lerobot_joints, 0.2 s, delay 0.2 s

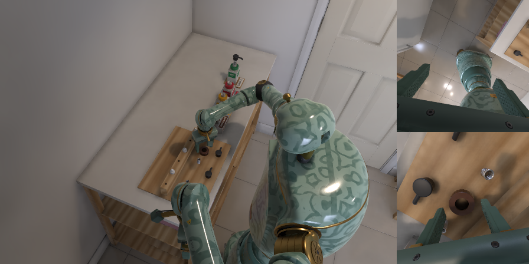R joints 29 64 -45 111 91 -98 -57, 376 -357 49, 0 0 -100, 81 58 0, 62. L joints 142 53 -108 123 159 -112 103, 350 218 409, 0 0 -100, 0 -100 0, 110. Torso joints 348. Base. Camera 300 562 1292, 7 -63 -77, -99 -15 3
{"right_j1.pos": 29.0, "right_j2.pos": 64.1, "right_j3.pos": -44.6, "right_j4.pos": 111.3, "right_j5.pos": 90.8, "right_j6.pos": -98.3, "right_j7.pos": -57.3, "right_grip.pos": 56, "left_j1.pos": 142.4, "left_j2.pos": 52.6, "left_j3.pos": -108.5, "left_j4.pos": 123.4, "left_j5.pos": 159.3, "left_j6.pos": -111.7, "left_j7.pos": 103.2, "left_grip.pos": 100, "t1.pos": 347.7, "forward.pos": 0.0, "left.pos": 0.0, "turn_left.pos": 0.0}

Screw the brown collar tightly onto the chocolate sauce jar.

{"right_j1.pos": 28.4, "right_j2.pos": 64.0, "right_j3.pos": -44.6, "right_j4.pos": 111.1, "right_j5.pos": 90.0, "right_j6.pos": -97.6, "right_j7.pos": -57.5, "right_grip.pos": 56, "left_j1.pos": 142.4, "left_j2.pos": 52.6, "left_j3.pos": -108.5, "left_j4.pos": 123.4, "left_j5.pos": 159.3, "left_j6.pos": -111.7, "left_j7.pos": 103.2, "left_grip.pos": 100, "t1.pos": 347.7, "forward.pos": 0.0, "left.pos": -0.1, "turn_left.pos": 0.0}
